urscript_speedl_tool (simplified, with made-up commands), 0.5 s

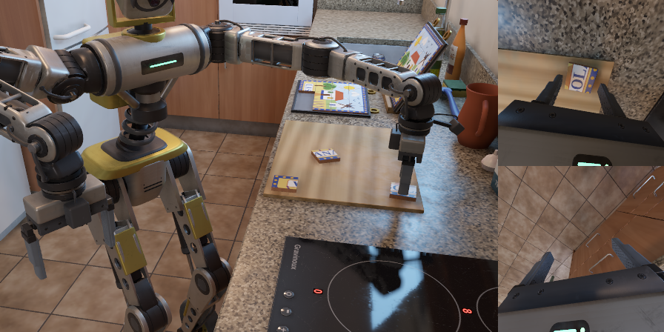R -275 512 654, 0 100 0, 72 0 69, 110. L 348 540 958, 0 100 0, -30 0 -95, 67. Base. Camera 584, 1 47 88, 100 -1 0

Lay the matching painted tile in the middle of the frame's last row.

right: speedl(in_tool([0.000, 0.000, 0.000, 0.00, 0.00, 0.00]), a=5)
right: rq_move(0)
left: speedl(in_tool([0.004, -0.003, 0.027, 0.01, 0.02, 0.00]), a=5)
left: rq_move(100)
set_base([0.000, 0.000, 0.000])
